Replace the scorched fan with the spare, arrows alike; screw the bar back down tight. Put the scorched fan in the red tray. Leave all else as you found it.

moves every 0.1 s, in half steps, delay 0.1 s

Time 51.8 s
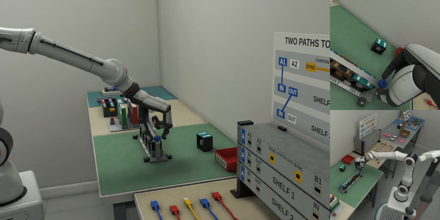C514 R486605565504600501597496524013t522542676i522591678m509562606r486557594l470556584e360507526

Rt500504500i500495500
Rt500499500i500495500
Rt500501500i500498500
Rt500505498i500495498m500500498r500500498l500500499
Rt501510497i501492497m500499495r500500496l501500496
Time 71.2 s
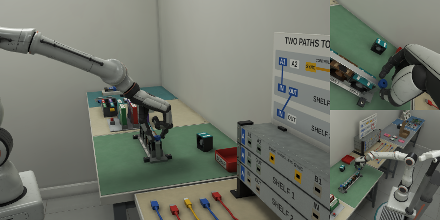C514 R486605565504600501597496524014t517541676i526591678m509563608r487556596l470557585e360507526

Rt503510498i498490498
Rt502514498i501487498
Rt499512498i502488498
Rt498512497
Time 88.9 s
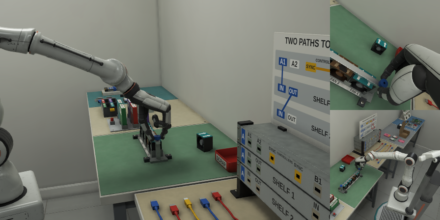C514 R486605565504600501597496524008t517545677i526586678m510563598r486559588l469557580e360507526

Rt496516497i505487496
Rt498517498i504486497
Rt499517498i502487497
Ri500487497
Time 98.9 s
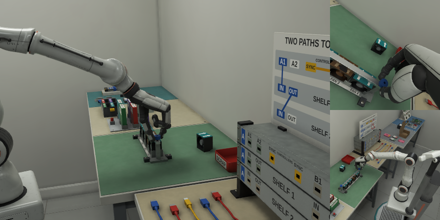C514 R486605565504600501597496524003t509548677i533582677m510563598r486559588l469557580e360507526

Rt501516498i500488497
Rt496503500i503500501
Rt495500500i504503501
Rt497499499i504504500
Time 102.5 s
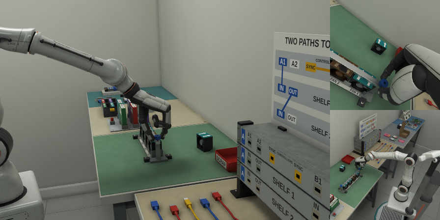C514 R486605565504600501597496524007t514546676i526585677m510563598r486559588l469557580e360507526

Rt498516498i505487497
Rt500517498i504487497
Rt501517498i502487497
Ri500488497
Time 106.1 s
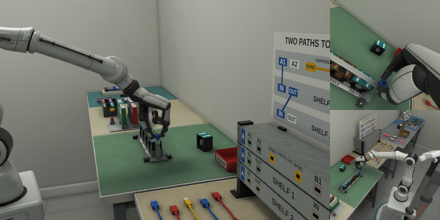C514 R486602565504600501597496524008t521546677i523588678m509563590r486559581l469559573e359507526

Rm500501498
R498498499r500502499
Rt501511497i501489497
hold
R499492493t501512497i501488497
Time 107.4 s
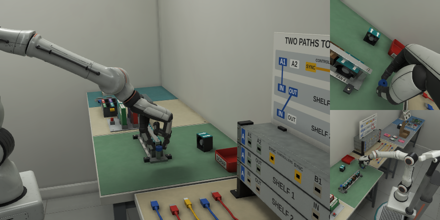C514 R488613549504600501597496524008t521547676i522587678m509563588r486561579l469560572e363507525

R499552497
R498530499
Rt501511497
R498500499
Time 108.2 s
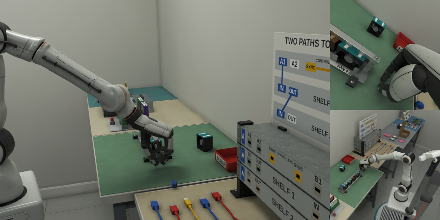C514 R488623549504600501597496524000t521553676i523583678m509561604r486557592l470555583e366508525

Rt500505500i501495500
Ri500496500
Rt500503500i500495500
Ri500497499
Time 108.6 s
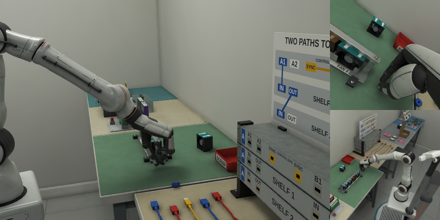C514 R488623549504600501597496524000t521558677i523578678m509561605r486557594l470556584e366508525

R499496497t500505498i501494498m500500499r500500499l500500499
R502480492t500499499i500501499
R505462482t500486500i499513500m499500500l501500500
R515454454t500477500i498521500r500500501l501500501
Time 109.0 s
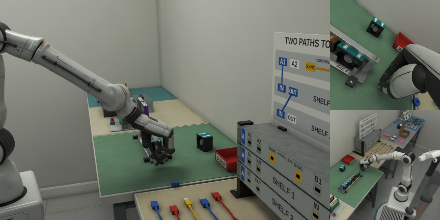C514 R488620548504600501597496524000t521557676i523577678m509561604r486557593l469556583e365507525

R528460426t500479500i498520500m500500501
R536474411t500488500
R539488405
R539498405
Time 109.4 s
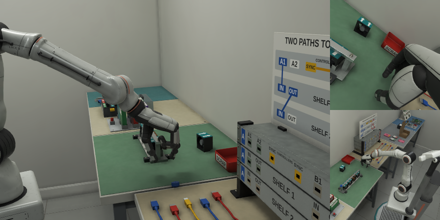C514 R494613532504600501597496524025t521534676i521599678m509562605r486557594l470555584e369508522

R535502408
R524510429
R514516448
R505512473
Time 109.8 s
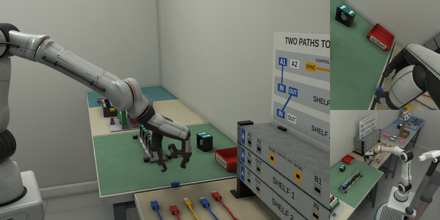C514 R501615514503600502597496525026t521533676i521599678m509562605r486557594l470555584e377510518

hold
R499498502
hold
R497500501t500503500i500499500
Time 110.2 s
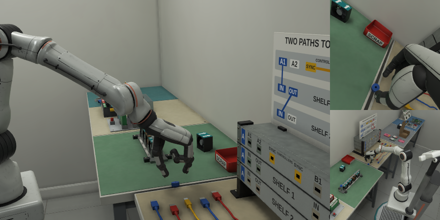C514 R502616512504600501597496524026t521533676i521599678m509562605r486557594l470555584e377510518

R497514501r500500499
R497528501t501507499i501494499m500500497r500501497l500500498
R496536503t500499500i500501500m500501500r500501500l500500501
R497532501t500504499i500496499m500500499r500500499l500500499
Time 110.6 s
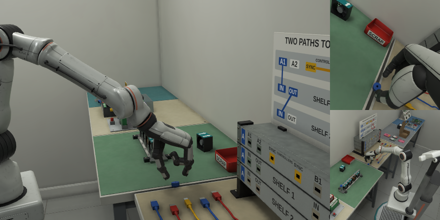C514 R502620512504600501597496524019t522538676i522596677m509562604r486557592l470556583e379511518

R497520501t499498501i499501501m500500502r500500502l500500501
R498504499t500502500i500498500m500500501r500499500
Rt501508499i501493499m500500497r500500497l500501497
Rt500498500i499500500m500500501r500500501l501500500
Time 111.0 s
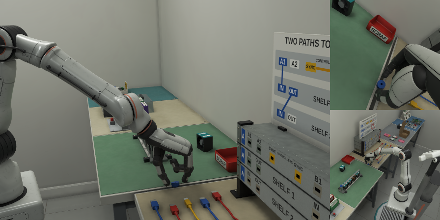C514 R502624512504600501597496524019t522538676i522596678m509562605r486557593l470555584e380511517

Ri499503501r500500502
R497500501l500500502
R497504501l500500501
R500504500
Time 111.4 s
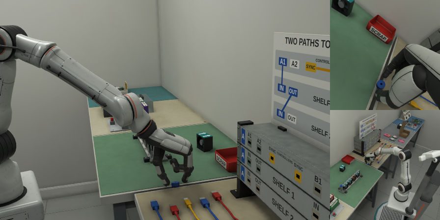C514 R502624512504600501597496524022t521536676i521597678m509561606r486557594l470556584e380512517

R500504500
R497504501
R497506501
hold
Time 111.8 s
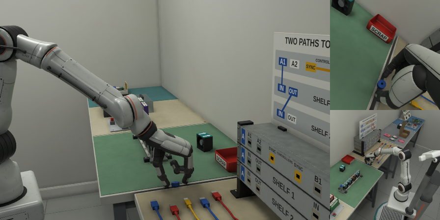C514 R502625512504600501597496524022t521536676i521597678m509561606r486557594l470555585e381512517

R497498501
hold
hold
hold
hold
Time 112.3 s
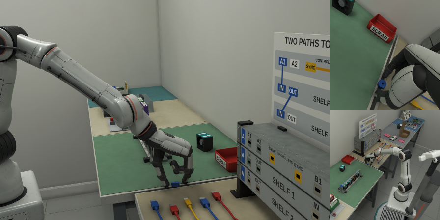C514 R502625512504600501597496524023t521536676i521597678m509561606r486557594l470555585e381512517

hold
Rt500504501i500494500
hold
Rt500505500i500493500
R500500500t500507500i501494500
Ri501493500
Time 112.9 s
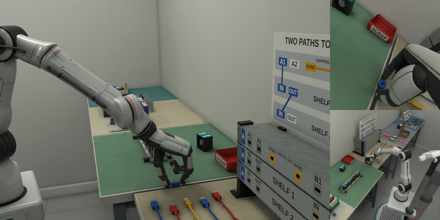C514 R502625512504600501597496524013t522541677i522590679m509561606r486557594l470555585e381512517

Rt500505500i501493500
Rt500502499i500498499
Rt500506498i500495498m500500498r500500498l500500499
Rt501510497i501491497m500499495r500500496l501500496
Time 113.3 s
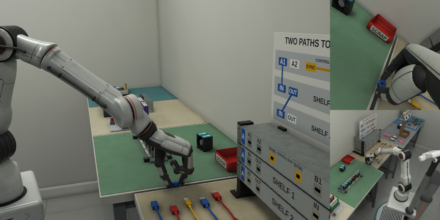C514 R502625512504600501597496524010t521543677i522586678m509562605r486557594l470555585e381512517

Rt501511497r500500496
Rm500500495r500500496l501501496
Rm500500495r500500496l501501496
Ri501491497m500500495r500500496
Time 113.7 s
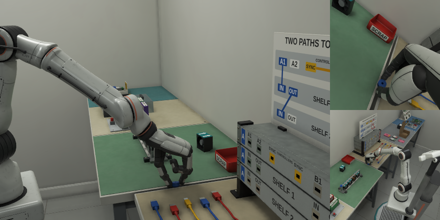C514 R502625512504600501597496524008t522545676i522586678m509561599r486557588l470556579e381512517

Rt500509498m500500496r500501496l500501497
Rm500500496r499501496l500501497
R498494499m500500496r499501496l500501497
R497484501t501509498m500500496r499501496l500501497
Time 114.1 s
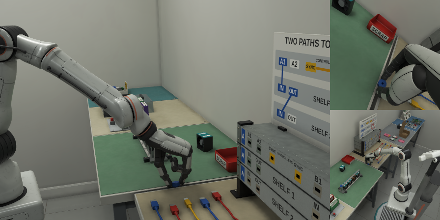C514 R502625512504600501597496524008t521544677i522586678m510561593r486558583l470558575e381512517

R495476509
R494474524m500502498r500502498l500501498
R487478541503500499500
R481484553508500502500
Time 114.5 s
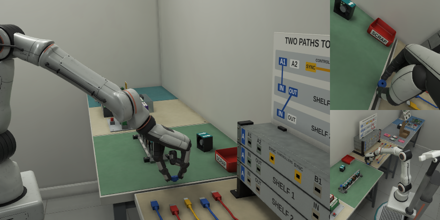C514 R500620517504600502597496524009t521544677i522586678m510563590r486559580l469559572e377510519

R473490563514500503500m499501499r499502499
R470494565519500503500
R468498569520500504500
R467500571522500505500
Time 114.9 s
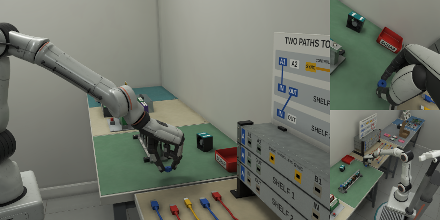C514 R494619532502599514597495523010t521544677i522586678m509564589r485561579l469559572e372509521

R471502564518500505500
R476506553514500503500
R482512542
R489516533504500500500
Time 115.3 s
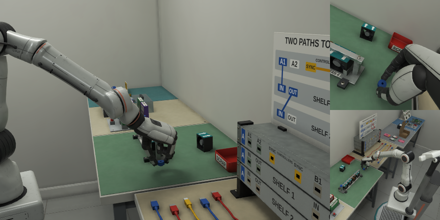C514 R489621545500597523597495523010t521544677i522586678m509564589r485561579l469559572e370508523

R492512523
R496506512502500501500
R499500502
hold
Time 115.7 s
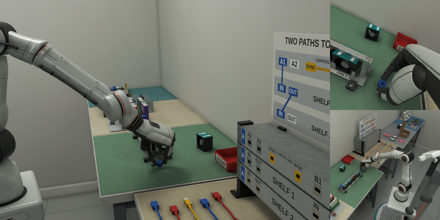C514 R488623548499597524597495523010t521544677i522586678m509564589r485561579l469559572e371509523

hold
R498500499
R498504499
R498508499
R498510499
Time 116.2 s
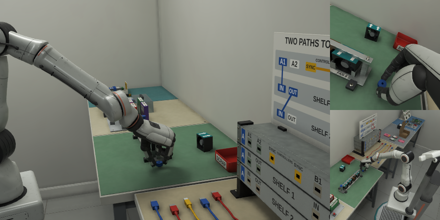C514 R488624548499597524597495523010t521544677i522586678m509564589r485561579l469559572e371509523

R498510499
R500510500
R498498499
hold
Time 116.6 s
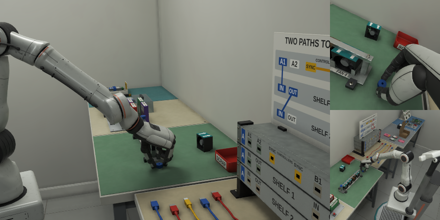C514 R488625548499597524597495523010t522544677i522586678m509564589r485561579l469559572e372509523

hold
hold
hold
hold
Rt501507499i501494499
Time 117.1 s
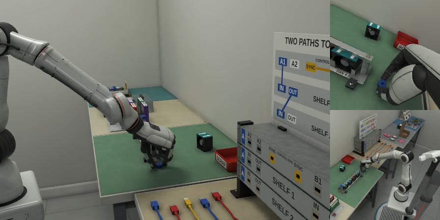C514 R488625548499597524597495523010t521544677i522586678m509564589r485561579l469559572e372509523

Rt500502500i500498500
R500500500t500499500i500501500
Rt500498499
Rt500498499i500502499
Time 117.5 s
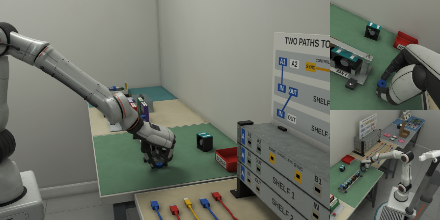C514 R488625548499597524597495523012t521543677i522588678m509564589r485561579l469559572e372509523

Rt500497500i500502500
Rt500494501i499507500m500500503r500499502l500499502
Rt500493500m500498507r500498506l501498505
Rt500493500m500496508r500499505l500498504
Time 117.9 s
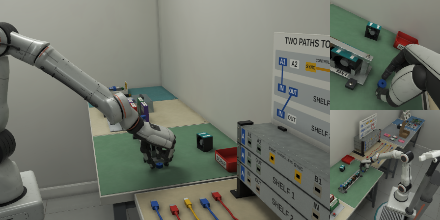C514 R488625548499597524597495523019t521539676i521594678m509563593r485559582l469558575e372509523

Rt500494500i500502500m500500507r500498509l501498507
R497494501m500501506l501500505
R497474501m500501505r500499507l501500504
R500450500t500502500r500500503l501500502
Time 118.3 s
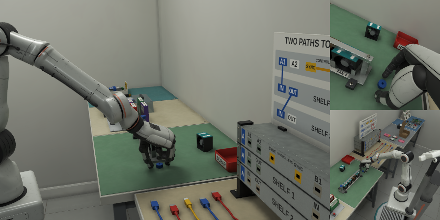C514 R488623548499597525597495523025t521533676i522596678m509562601r486557592l469557581e370509523

R499426502t500504500m500500503r500500502l500500502
R499412506m500500503l500499502
R498408512497498501500m500500503
R497420519494498499500l501499501
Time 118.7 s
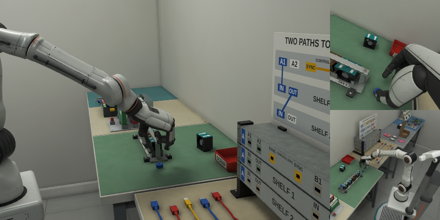C514 R488605549500597524597495523021t521537676i522596678m509562605r486557594l469556584e362507524

R497446532489500499500
R495472543483500498500
R494490545481498497500
R495498543482498495500
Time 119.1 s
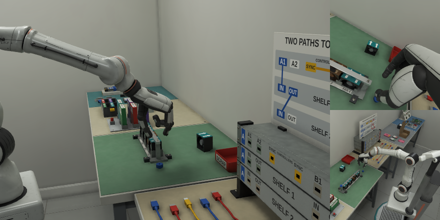C514 R487598557501599513597496524021t521537676i522596678m509562605r486557594l470555584e357507524

R496506541482500495500
R496514537484500496500
R497528523
R498538508496500498500
